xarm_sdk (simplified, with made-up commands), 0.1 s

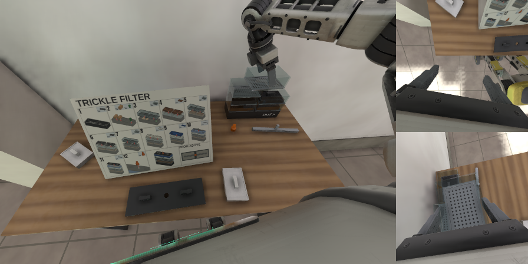R 508 -393 247, -7 -49 -87, -99 14 0, 89. L 260 391 301, 0 0 -100, -40 -91 0, 104. Base. Head -15 52. Camera 113 -19 511, 59 -16 -79, -26 -97 0
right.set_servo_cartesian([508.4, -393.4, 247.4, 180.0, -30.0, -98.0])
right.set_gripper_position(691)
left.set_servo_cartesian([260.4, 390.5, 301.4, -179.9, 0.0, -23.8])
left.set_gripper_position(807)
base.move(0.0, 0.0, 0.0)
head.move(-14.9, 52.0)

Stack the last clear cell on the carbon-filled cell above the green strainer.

right.set_servo_cartesian([514.2, -400.3, 243.4, 179.9, -29.9, -101.7])
right.set_gripper_position(614)
left.set_servo_cartesian([260.2, 390.6, 301.3, -179.9, 0.0, -23.8])
base.move(0.0, 0.1, 0.0)
